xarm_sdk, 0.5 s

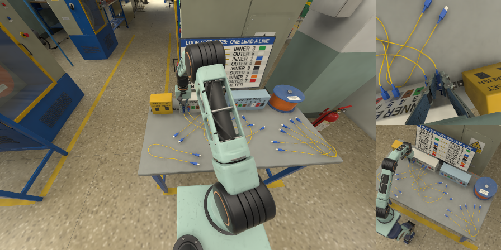R 624 126 70, 2 0 -100, -1 100 0, 12. Base. Camera -6 131 701, 61 -3 -79, -5 -100 0
arm.set_servo_cartesian([623.9, 126.3, 69.9, 179.8, 1.2, -179.4])
arm.set_gripper_position(72)
base.move(0.0, 0.0, 0.0)

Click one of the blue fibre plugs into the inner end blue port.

arm.set_servo_cartesian([638.4, 125.8, 69.2, 179.8, 1.4, -179.5])
arm.set_gripper_position(0)
base.move(0.0, -0.1, 0.0)
